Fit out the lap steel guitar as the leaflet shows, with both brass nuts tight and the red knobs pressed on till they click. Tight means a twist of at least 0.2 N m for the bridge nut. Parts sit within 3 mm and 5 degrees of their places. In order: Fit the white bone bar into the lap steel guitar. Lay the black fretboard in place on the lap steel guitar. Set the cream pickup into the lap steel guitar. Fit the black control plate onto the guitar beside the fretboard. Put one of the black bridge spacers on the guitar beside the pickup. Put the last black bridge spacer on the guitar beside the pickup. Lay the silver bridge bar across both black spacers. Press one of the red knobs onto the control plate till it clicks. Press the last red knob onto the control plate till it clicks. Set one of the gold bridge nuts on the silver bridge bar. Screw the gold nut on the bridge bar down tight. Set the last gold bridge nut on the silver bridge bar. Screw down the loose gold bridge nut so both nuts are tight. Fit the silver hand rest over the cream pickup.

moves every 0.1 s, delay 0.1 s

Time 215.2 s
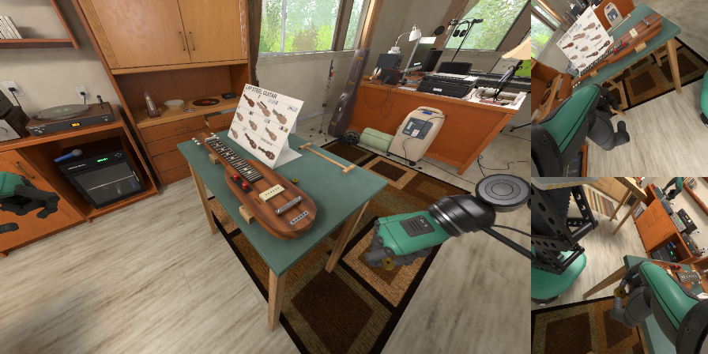C539 R561597293499600501400499497010t517529607i518563608m506545563r490543556l478542551e626528226 L386572301500600500431500427013t517473606i517433608m506457574r490460566l479461559e372536204 E500530

B500503497
B502505496
B505510492
B508517486
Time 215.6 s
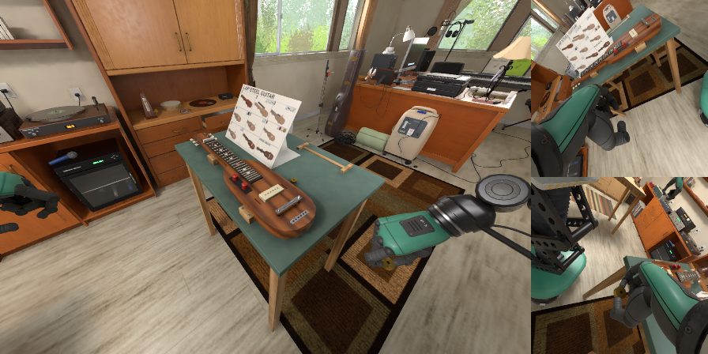C539 R561597293498600501400498497010t517529607i518563608m506545563r490543556l478542551e625528227 L385572301499600500431499427013t517473606i517433608m506457574r490460566l479461559e371536204 E500530

B510523481
B513529477
B516534473
B518538468
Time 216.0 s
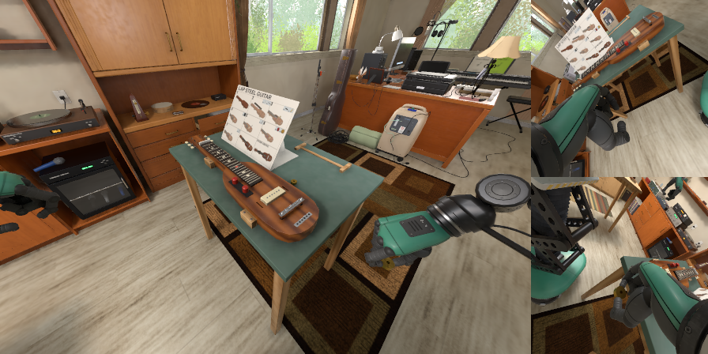C539 R561597293499600501400499497010t517529607i518563608m506545563r490543556l478542551e626528227 L386572301499600500432500427013t517473606i517433608m506457574r490460566l479461559e371536204 E500530

R499500501 B520542464
B523547460
B525552457
B527555454
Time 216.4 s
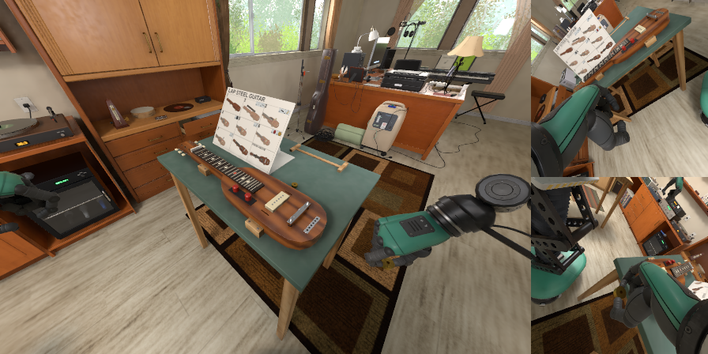C539 R561597293499600501400499497010t517529607i518563608m506545563r490543556l478542551e623528226 L386572301499600500431500427013t517473606i517433608m506457574r490460566l479461559e368536208 E500530

B529558451
B530561449
B531563447
B532564446
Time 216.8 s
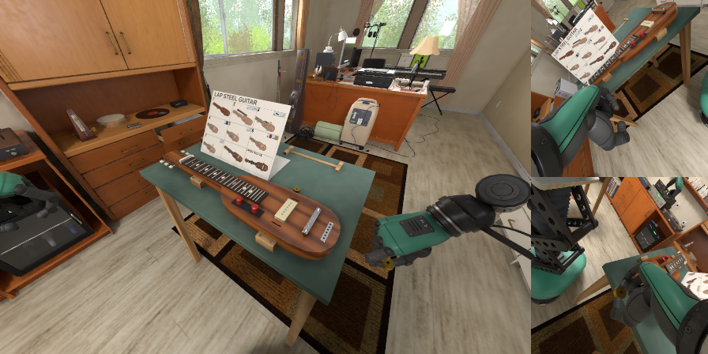C539 R561597293499600501400499497010t517529607i518563608m506545563r490543556l478542551e622528225 L386572301500600500431499427013t517473606i517433608m506457574r490460566l479461559e368536208 E500530

B533565445
B533566444
B533566444
B533566444
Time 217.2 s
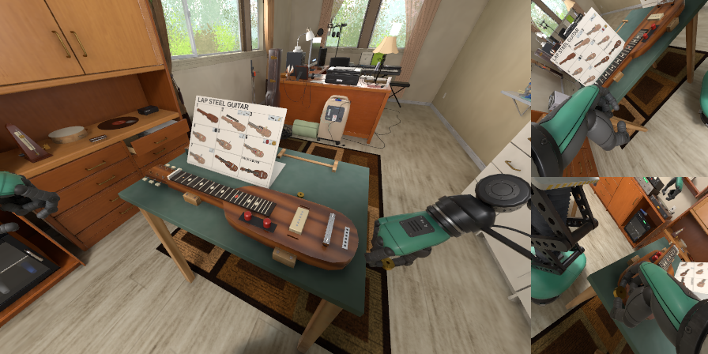C539 R561597293499600501400499497010t517529607i518563608m506545563r490543556l478542551e626528227 L386572301500600500431500427013t517473606i517433608m506457574r490460566l479461559e372536204 E500530

B533565445
B532564447
B530562449
B529559450
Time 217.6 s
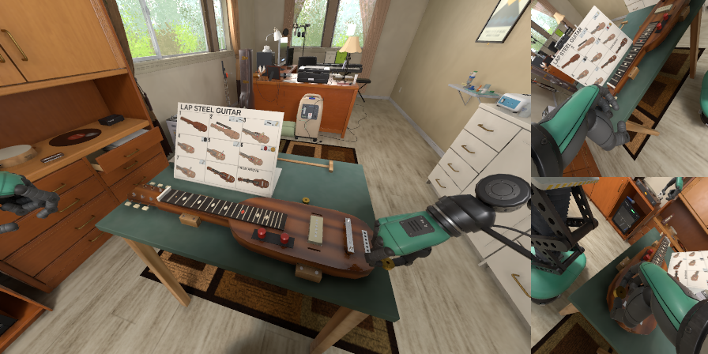C539 R561597293499600501400499497010t517529607i518563608m506545563r490543556l478542551e626528226 L386572301500600500431500427013t517473606i517433608m506457574r490460566l479461559e372536204 E500530

B528556452
B526553456
B524549459
Rt500503498i502491495 B522545462
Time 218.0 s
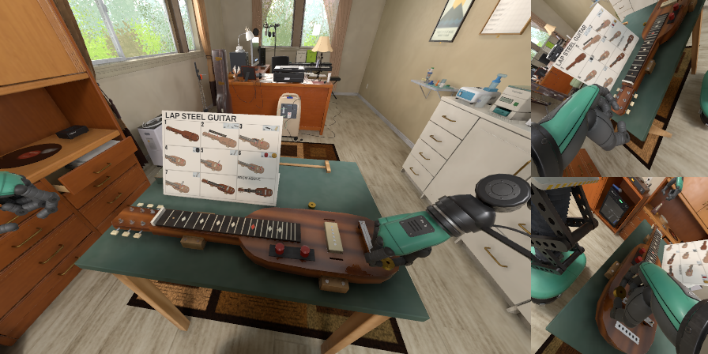C539 R561597293499600501400499497010t517529607i518563608m506545563r490543556l478542551e624528226 L386572301500600500431500427013t517473606i517433608m506457574r490460566l479461559e369536207 E500530

B519541466
B516536471
B514530475
B512524479
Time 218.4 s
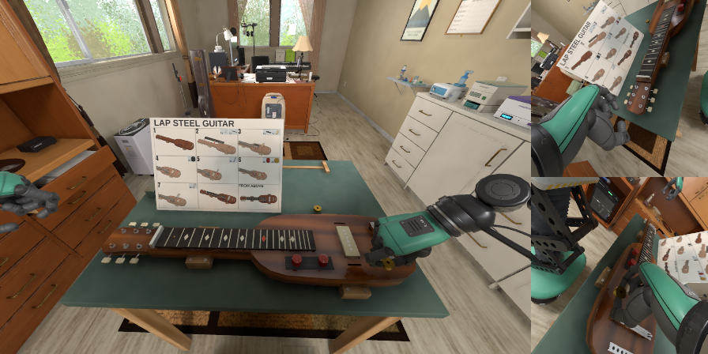C539 R561597293499600501400499497010t517529607i518563607m506545563r490543556l478542551e625528226 L386573301500600500431500427013t517473606i517433608m506457574r490460566l479461559e371536205 E500530

B509519484
B506514489
B503508494
hold
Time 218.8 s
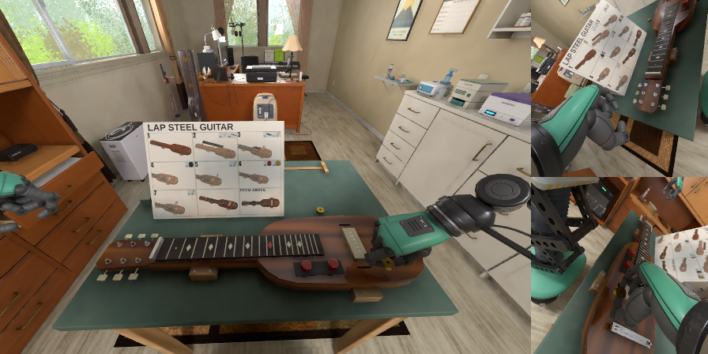C539 R561597293499600501400499497010t517529607i518563607m506545563r490543556l478542551e626528226 L386572301500600499431499427013t517473606i517433608m506457574r490460566l479461559e372536204 E500530

hold
hold
hold
hold
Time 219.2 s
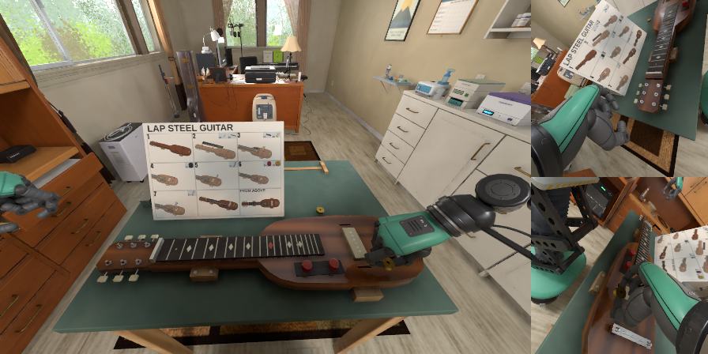C539 R561597293499600501400499497010t517529607i518563607m506545563r490543556l478542551e626528226 L386572301500600500431499427013t517473606i517433608m506457574r490460566l479461559e371536204 E500530

hold
hold
hold
R501493500
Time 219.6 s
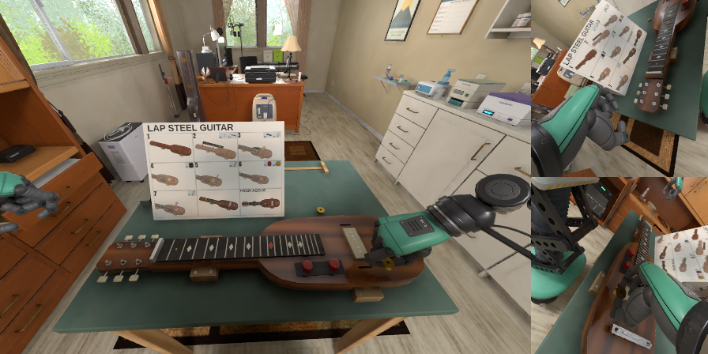C539 R561597293499600501400499497010t517529607i518563607m506545563r490543556l478542551e626528226 L386572301500600500431500427013t517473606i517433608m506457574r490460566l479461559e372536204 E500530

R502488501
R509487504
R517490507
R524496510499499499500
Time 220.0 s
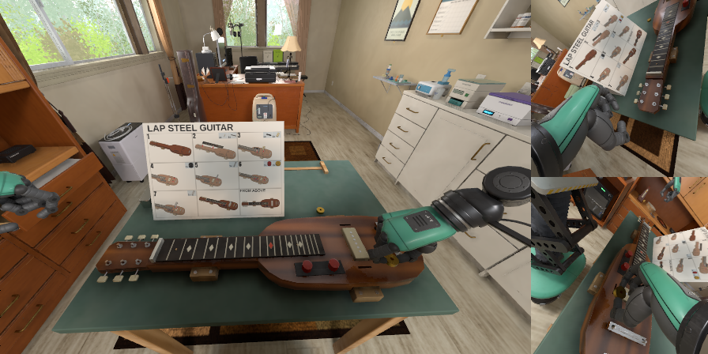C539 R564593294499600501400499497010t517529607i518563607m506545563r490543556l478542551e626525225 L386572301500600500431500427013t517473606i517433608m506457574r490460566l479461559e372536204 E500530

R528501513
R526505512499499499500
R520507509499499499500
R511509505
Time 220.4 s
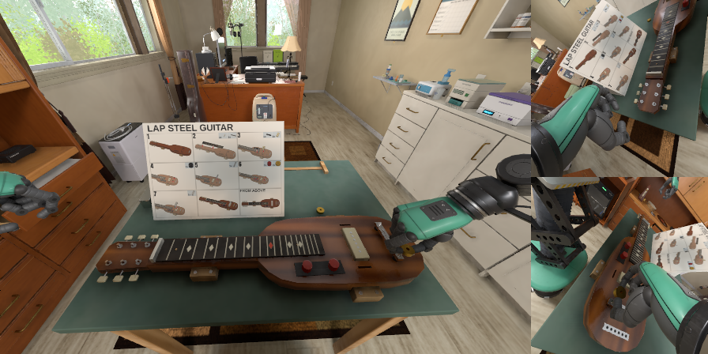C539 R574594299500600500400500496010t517529607i518563607m506545563r490543556l478542551e626530227 L386572301500600500431500427013t517473606i517433608m506457574r490460566l479461559e372536204 E500530

R505508502
R502505500
Ri501492497
hold
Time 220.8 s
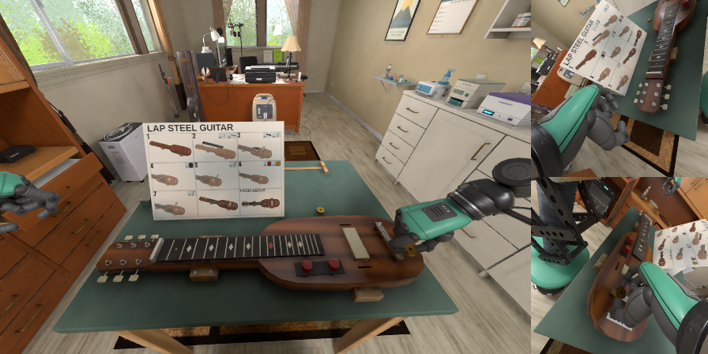C539 R577597299500600499400500496010t517529607i518563607m506545563r490543556l478542551e626531227 L386572301500600500431500427013t517473606i517433608m506457574r490460566l479461559e372536204 E500530

hold
hold
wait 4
R500499499
R500498498
